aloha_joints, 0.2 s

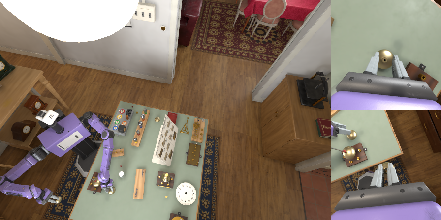R joints 129 82 76 118 67 101 -13, 479 -324 256, 42 15 -89, 34 -94 0, 15. L joints 102 9 63 65 87 57 6, 662 -13 62, 36 -24 -90, -55 -84 0, 38. Torso joints 733. Base. Camera 1100 188 1795, -34 37 -86, 70 71 3
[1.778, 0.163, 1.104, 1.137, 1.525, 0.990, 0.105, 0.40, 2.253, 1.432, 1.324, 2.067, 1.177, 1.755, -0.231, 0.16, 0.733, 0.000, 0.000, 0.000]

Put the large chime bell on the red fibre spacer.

[1.747, 0.157, 1.095, 1.129, 1.511, 0.958, 0.122, 0.40, 2.254, 1.432, 1.324, 2.067, 1.177, 1.756, -0.231, 0.00, 0.733, 0.000, 0.000, 0.000]
